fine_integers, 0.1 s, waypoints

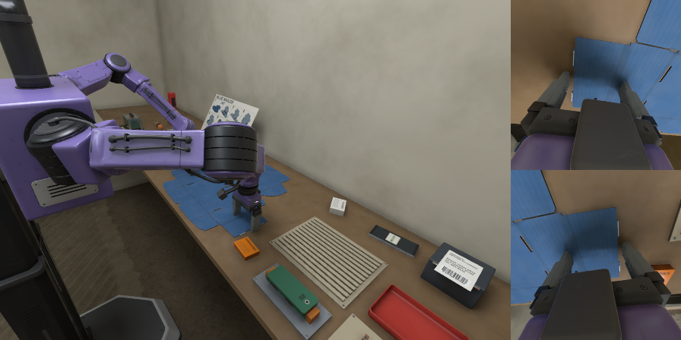R 481 -249 14, 0 3 -100, -3 -100 -3, 94. L 495 210 14, 0 -3 -100, -3 -100 3, 94. Base. Camera 50 -768 563, 59 66 -46, 76 -65 5
48058,-24946,1382,-31093,428,-63,9397,49492,20970,1391,31077,-524,44,9399,0,0,0

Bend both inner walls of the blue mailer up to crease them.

47976,-24518,1143,-31051,434,3,9400,49528,20477,1247,31032,-505,-32,9400,-62,0,-1
